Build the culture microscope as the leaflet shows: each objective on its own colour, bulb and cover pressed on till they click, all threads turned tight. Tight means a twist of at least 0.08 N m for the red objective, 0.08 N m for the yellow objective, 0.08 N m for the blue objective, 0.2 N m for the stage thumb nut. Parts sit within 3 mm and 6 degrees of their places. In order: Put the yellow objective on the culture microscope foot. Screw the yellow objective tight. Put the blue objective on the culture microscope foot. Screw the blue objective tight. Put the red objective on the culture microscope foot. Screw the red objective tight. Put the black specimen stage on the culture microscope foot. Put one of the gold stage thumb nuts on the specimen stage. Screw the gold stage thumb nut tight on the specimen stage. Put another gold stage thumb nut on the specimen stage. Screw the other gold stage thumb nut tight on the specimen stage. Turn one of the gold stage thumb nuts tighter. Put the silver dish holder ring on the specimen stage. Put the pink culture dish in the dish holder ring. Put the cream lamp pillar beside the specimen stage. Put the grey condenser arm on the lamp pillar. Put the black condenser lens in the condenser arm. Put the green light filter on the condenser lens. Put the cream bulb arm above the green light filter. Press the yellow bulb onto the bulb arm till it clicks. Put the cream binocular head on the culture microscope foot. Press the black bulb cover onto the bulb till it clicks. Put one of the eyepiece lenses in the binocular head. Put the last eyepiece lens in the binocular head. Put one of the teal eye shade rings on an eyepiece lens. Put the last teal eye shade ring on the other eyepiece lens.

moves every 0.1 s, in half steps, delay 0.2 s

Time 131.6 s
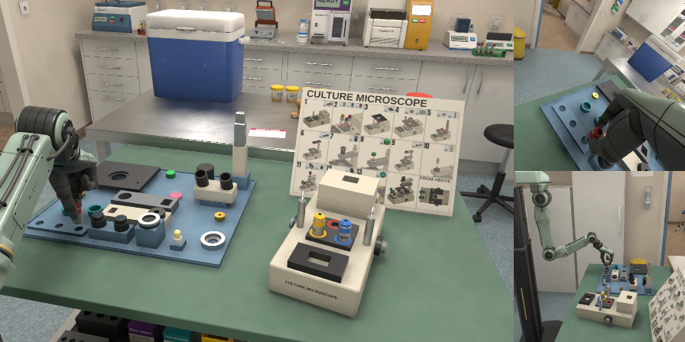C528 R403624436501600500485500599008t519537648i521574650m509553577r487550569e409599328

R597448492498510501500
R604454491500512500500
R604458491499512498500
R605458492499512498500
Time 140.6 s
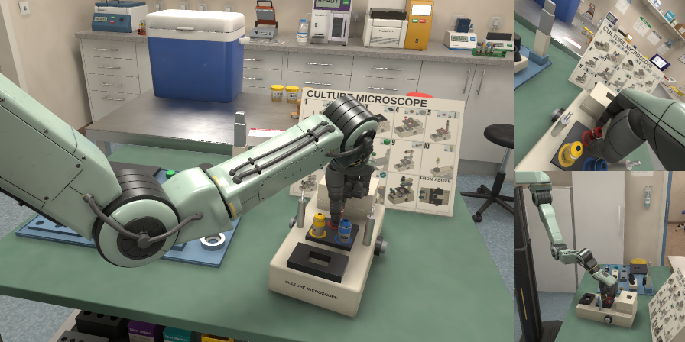C528 R544617425501600501539499592014t519533649i522578650m509554583r487550575e463578353

Rt492508499i508492499
Rt500508499i501492499
Rt505508499i496492498
Rt507508499i495492498
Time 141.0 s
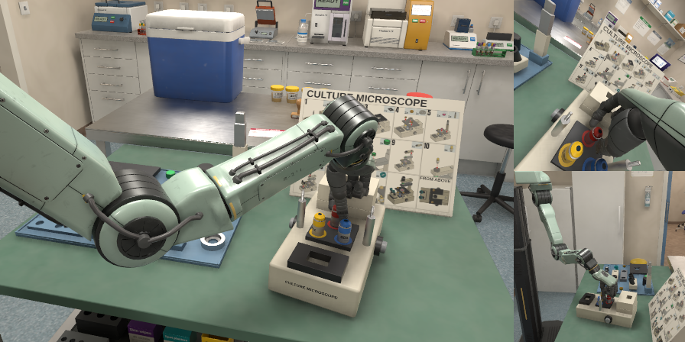C528 R544617425501600501539499592004t503540649i538572650m509554583r487550575e463578353

Rt506504500i495494498
Rt506502500i496495498
Rt506501500i495496498
Rt508502499i495496498
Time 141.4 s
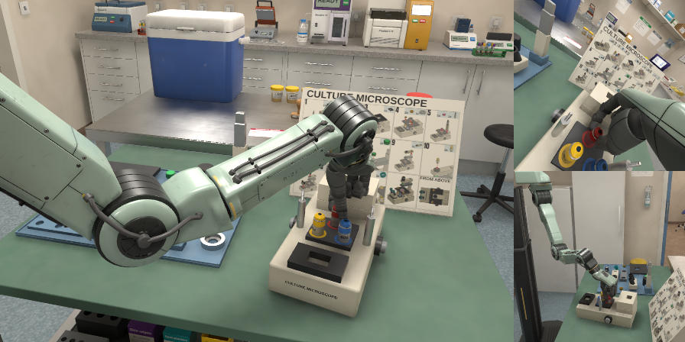C528 R544617425501600501539499592000t507545648i535568650m509554583r487550575e463578353

Rt509502499i493496498
Rt510503499i493495498
Rt510505499i494494498
Rt509506498i495493498
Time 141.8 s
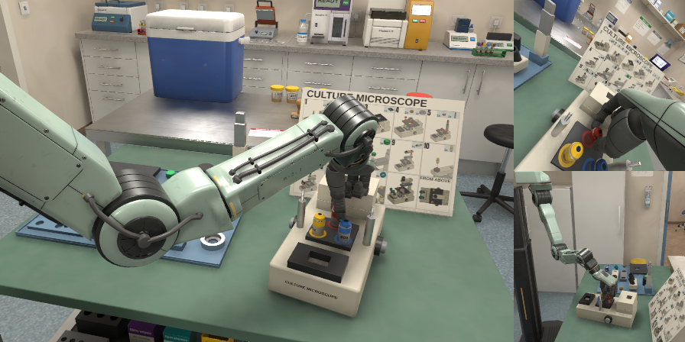C528 R544617425501600501539499592004t511540649i530573650m509554583r487550575e463578353

hold
Rt503498499i498501499
Rt501495500i500504500
Rt499496500i501504500
